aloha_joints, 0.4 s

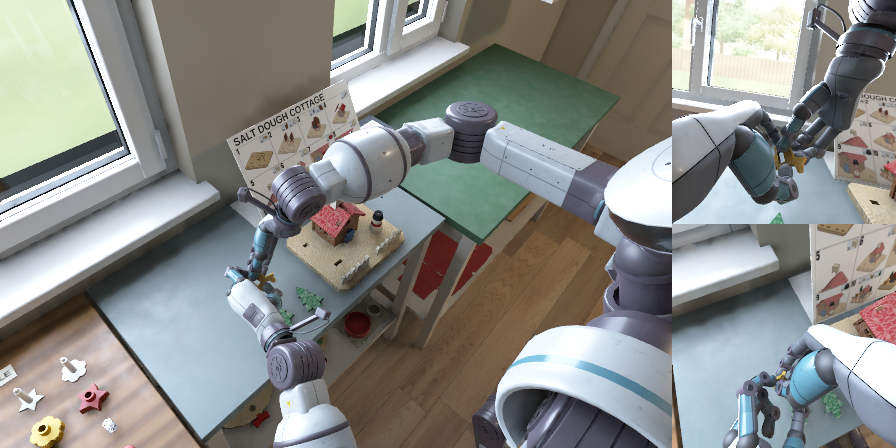R joints 111 14 -87 95 68 -79 134, 708 224 109, -17 62 -77, 63 -54 -57, 2, tips 24 49 151, 32 72 153, 6 70 151. L joints 26 38 -9 126 4 -35 76, 702 232 91, 63 -52 -57, -77 -42 -47, 23, tips 25 -28 133, 25 -87 136, 9 -55 79. Torso joints 393. Base. Camera 226 533 926, 42 -50 -75, -72 -69 6
[0.458, 0.658, -0.150, 2.197, 0.072, -0.606, 1.324, 0.19, 0.025, -0.028, 0.133, 0.025, -0.087, 0.136, 0.009, -0.055, 0.079, 1.929, 0.243, -1.514, 1.650, 1.187, -1.387, 2.340, 0.01, 0.024, 0.049, 0.151, 0.032, 0.072, 0.153, 0.006, 0.070, 0.151, 0.393, 0.000, 0.000, 0.000]

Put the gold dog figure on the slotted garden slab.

[0.460, 0.656, -0.151, 2.194, 0.071, -0.605, 1.323, 0.20, 0.024, -0.027, 0.133, 0.025, -0.088, 0.136, 0.009, -0.055, 0.079, 1.929, 0.243, -1.514, 1.649, 1.189, -1.388, 2.339, 0.00, 0.025, 0.071, 0.143, 0.030, 0.060, 0.149, 0.007, 0.066, 0.151, 0.393, 0.000, 0.000, 0.000]
